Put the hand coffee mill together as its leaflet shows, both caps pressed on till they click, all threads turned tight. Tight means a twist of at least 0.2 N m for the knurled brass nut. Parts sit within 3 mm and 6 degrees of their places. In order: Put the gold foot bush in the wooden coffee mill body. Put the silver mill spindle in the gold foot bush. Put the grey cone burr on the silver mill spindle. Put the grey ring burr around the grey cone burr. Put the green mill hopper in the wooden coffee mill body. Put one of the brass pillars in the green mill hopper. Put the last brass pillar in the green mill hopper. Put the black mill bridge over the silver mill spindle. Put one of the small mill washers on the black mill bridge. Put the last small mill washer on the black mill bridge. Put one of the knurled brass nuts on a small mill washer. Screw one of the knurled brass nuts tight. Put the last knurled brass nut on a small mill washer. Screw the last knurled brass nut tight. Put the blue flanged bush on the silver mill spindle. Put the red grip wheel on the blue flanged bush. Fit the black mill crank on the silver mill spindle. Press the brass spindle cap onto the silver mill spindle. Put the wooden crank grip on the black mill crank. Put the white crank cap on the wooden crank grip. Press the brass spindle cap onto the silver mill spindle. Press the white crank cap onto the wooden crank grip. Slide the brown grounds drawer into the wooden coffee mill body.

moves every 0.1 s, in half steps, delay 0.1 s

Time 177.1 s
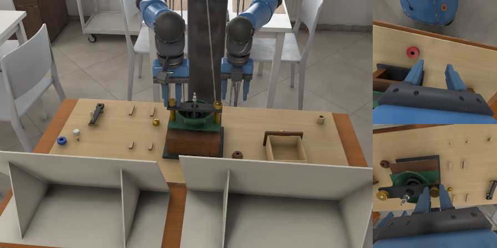C539 R488659468500600500400500500024e470612545 L537676500500600500600500492056e569620573

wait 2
R498500500500550500500
R498500500500600500500
R498500500500616500500
R498500500500616500500
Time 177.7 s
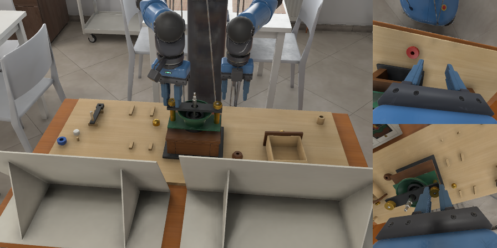C539 R489659468500600500411500546023e470612545 L537676500500600500600500492056e569620573

R498500500500616500500
R498500500500618500500
R498500502500618500500
R498500502500618500500
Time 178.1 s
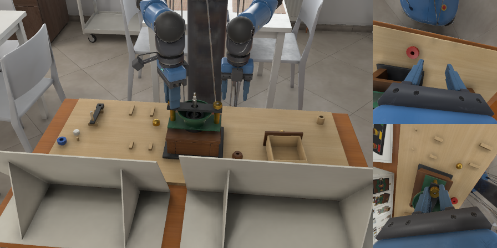C539 R489659467500600500470500595023e470612545 L537676500500600500600500492056e569620573

R498500502502616500500
R496500503502616500500
R496500503500618500500
R498500502500618500500
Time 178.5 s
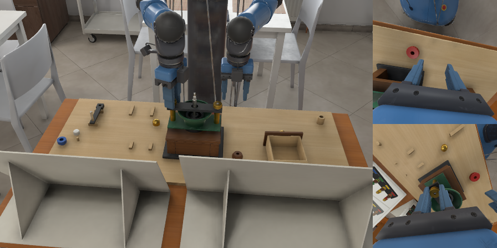C539 R489659467500600500555500583023e470612545 L537676500500600500600500492056e569620573

R498500502502618500500
R498500502502616500500
R498500502502616500500
R498500502500616500500
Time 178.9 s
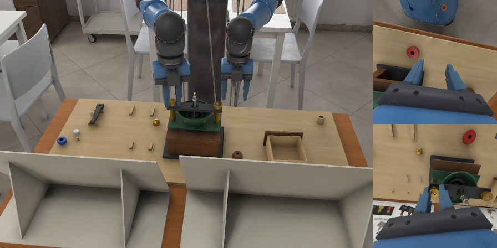C539 R488659467500600500600500509023e470612545 L537676500500600500600500492056e569620573

R498500502500616500500
R498500502500618500500
R498500502500618500500
R498500502500616500500
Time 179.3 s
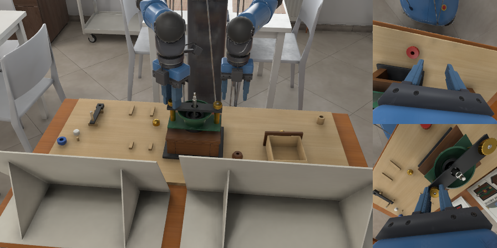C539 R488659467500600500569500428023e470612545 L537676500500600500600500492056e569620573

R498500502500616498500
R498500502500616498500
R498500502500618500500
R498500502500618500500
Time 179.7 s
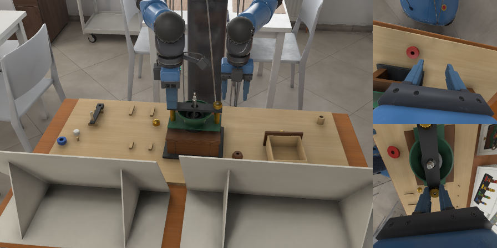C539 R488659467500600500487500401023e470612545 L537676500500600500600500492056e569620573

R498500502500616500500
R498500502502608500510
R498500502502568500500
R498500502500524500500
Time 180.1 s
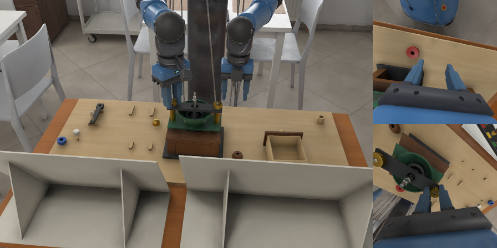C539 R488659468500600500413500451023e470612545 L537676500500600500600500492056e569620573

hold
hold
R500498500
R500498500500490500500
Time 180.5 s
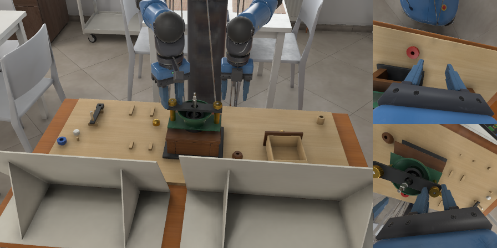C539 R488659468500600500411500455033e470612545 L536676500500600500600500492056e569620573

R502498500500450500500
R500500500500406500500
R500500500500386500500
R500500500500384500500
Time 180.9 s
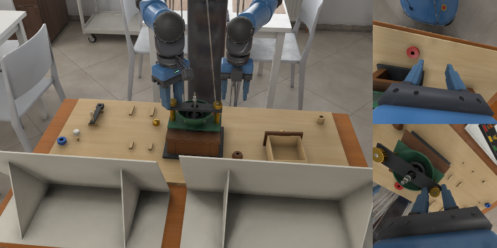C539 R488659468500600500433500425033e470612545 L537676500500600500600500492056e569620573

R500498500500384500500
R500498500500384500500
R500500500500384500500
R500500500500384500500
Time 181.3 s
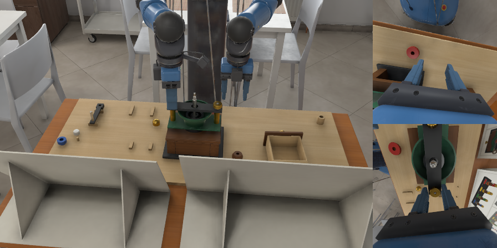C539 R488659468500600500516500401033e470612545 L536676500500600500600500492056e569620573

R500500500500384500500
R500500502500382500500
R500500502500382500500
R500498500500384500500
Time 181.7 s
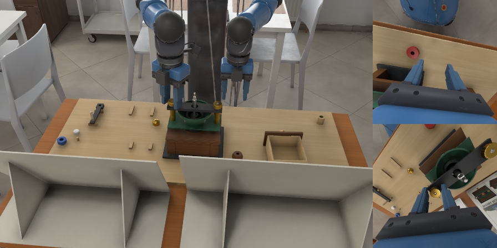C539 R488659468500600500587500451033e470612545 L537676500500600500600500492056e569620573

R500498500500384500500
R500500500500384500500
R500500500500384500500
R500500500500384500500
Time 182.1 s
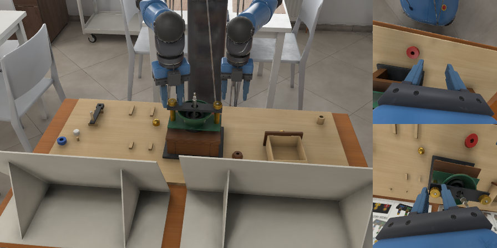C539 R488659468500600500593500537033e470612545 L537676500500600500600500492056e569620573

R500500500500382500500
R500500500500382500500
R500498500500384500500
R500498502500384500500
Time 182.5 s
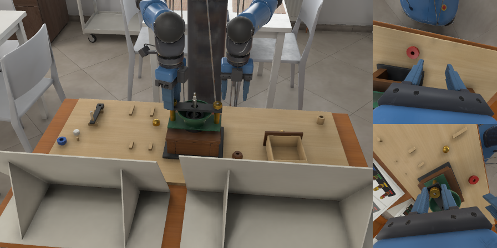C539 R488659468500600500529500596033e470612545 L537676500500600500600500492056e569620573

R500500502498384500500
R500500500498384500500
R500500500500382500500
R500500500500382500500
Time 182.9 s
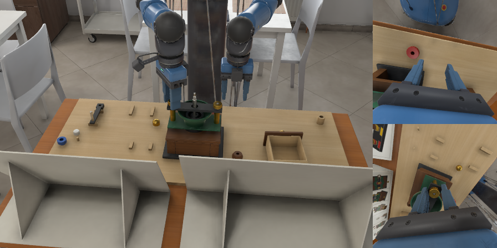C539 R488659468500600500444500583033e470612545 L537676500500600500600500492056e569620573

R500498500500384500500
R500498500500392500467
R500500500500432500500
hold
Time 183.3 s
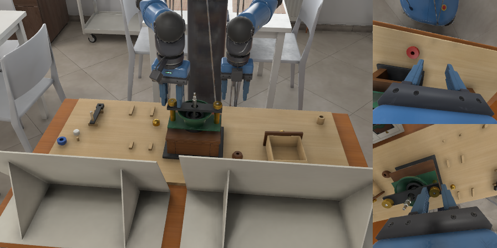C539 R488659468500600500401500510033e470612545 L537676500500600500600500492056e569620573

hold
hold
R498498500500500500500
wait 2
R498498500500550500500
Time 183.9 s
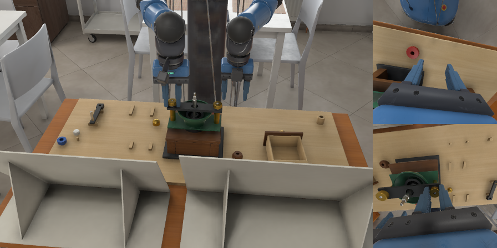C539 R488659468500600500400500500024e470612545 L537676500500600500600500492056e569620573

R498498500500600500500
R498498500500616500500
R498498500500618500500
R498498500500618500500
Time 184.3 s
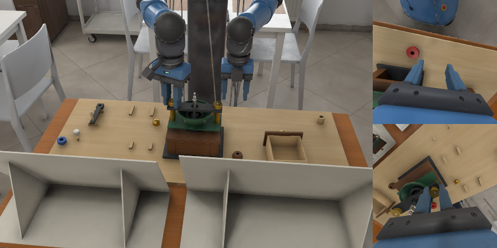C539 R489659468500600500417500555024e470612545 L537676500500600500600500492056e569620573

R498498500500618500500
R496498501500618500500
R496498501500618500500
R496498503500620500500
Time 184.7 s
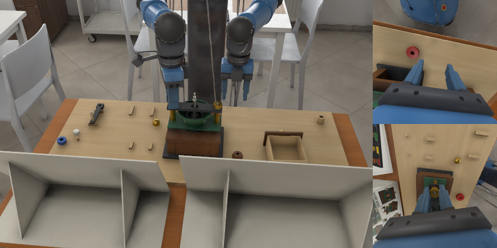C539 R489659467500600500502500600024e470612545 L537676500500600500600500492056e569620573

R496498503500620500500
R496498503500618500500
R496498503500618500500
R496498503502618500500
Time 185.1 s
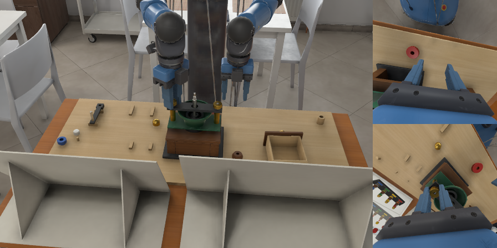C539 R489659467500600500572500569024e470612545 L537676500500600500600500492056e569620573

R496498503502618500500
R498498502500618500500
R498498502500618500500
R499498504500618500500
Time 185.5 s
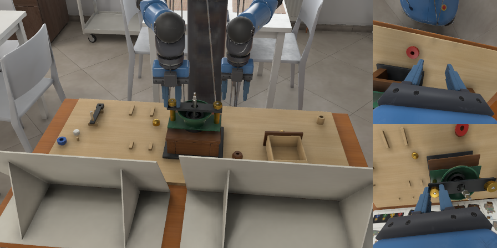C539 R488659467500600500599500487023e470612545 L537676500500600500600500492056e569620573

R499498504502618500500
R498498502502618500500
R498498502500618500500
R498498502500618500500
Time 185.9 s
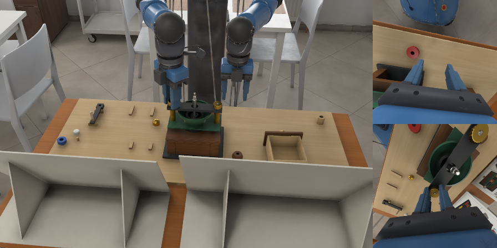C539 R488659467500600500552500415023e470612545 L537676500500600500600500492056e569620573

R498498502500618500500
R498498502500618500500
R500498502500616500500
R500498502500616500500
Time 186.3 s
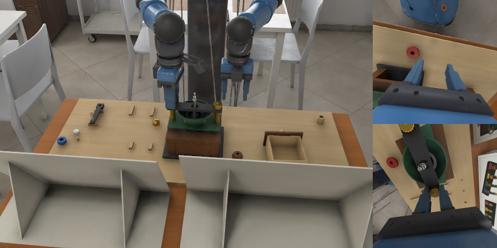C539 R488659468500600500455500411023e470612545 L537676500500600500600500492056e569620573

R500498502500608500510
R498498500500568500500
hold
R498498500500504500500
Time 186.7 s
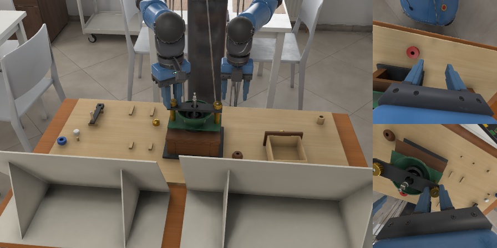C539 R488659468500600500412500453023e470612545 L537676500500600500600500492056e569620573

hold
hold
R500500500500490500500
R502500500500450500500
